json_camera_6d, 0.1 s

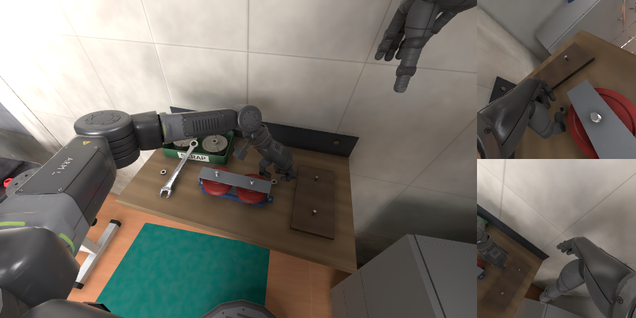R 250 -150 339, 2 68 73, 24 -71 66, 96, tips 15 -12 123, 21 106 124, 4 106 125, -13 107 122, -28 104 102. L 114 61 642, 2 69 73, -95 -21 22, 15, tips 17 -26 107, 17 -68 107, 6 -43 74, -10 -40 66, -22 -39 60. Base. Head 14 46. Camera 1414, -2 -68 -73
{"right": {"position": [0.250, -0.150, 0.339], "rotation": [-0.970, -0.164, 0.180, 0.242, -0.715, 0.656], "gripper": 0.096, "thumb": [0.015, -0.012, 0.123], "index": [0.021, 0.106, 0.124], "middle": [0.004, 0.106, 0.125], "ring": [-0.013, 0.107, 0.122], "little": [-0.028, 0.104, 0.102]}, "left": {"position": [0.114, 0.061, 0.642], "rotation": [-0.302, 0.697, -0.650, -0.953, -0.210, 0.218], "gripper": 0.015, "thumb": [0.017, -0.026, 0.107], "index": [0.017, -0.068, 0.107], "middle": [0.006, -0.043, 0.074], "ring": [-0.010, -0.040, 0.066], "little": [-0.022, -0.039, 0.060]}, "base": [0.000, 0.000, 0.000], "head": [0.245, 0.802]}

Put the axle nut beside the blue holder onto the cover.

{"right": {"position": [0.250, -0.151, 0.339], "rotation": [-0.970, -0.164, 0.180, 0.242, -0.714, 0.656], "gripper": 0.096, "thumb": [0.015, -0.012, 0.123], "index": [0.021, 0.106, 0.124], "middle": [0.004, 0.106, 0.125], "ring": [-0.013, 0.107, 0.122], "little": [-0.028, 0.104, 0.102]}, "left": {"position": [0.114, 0.065, 0.648], "rotation": [-0.310, 0.697, -0.647, -0.950, -0.211, 0.228], "gripper": 0.015, "thumb": [0.017, -0.026, 0.107], "index": [0.017, -0.068, 0.107], "middle": [0.006, -0.044, 0.074], "ring": [-0.010, -0.040, 0.066], "little": [-0.021, -0.039, 0.060]}, "base": [0.000, 0.000, 0.000], "head": [0.244, 0.801]}
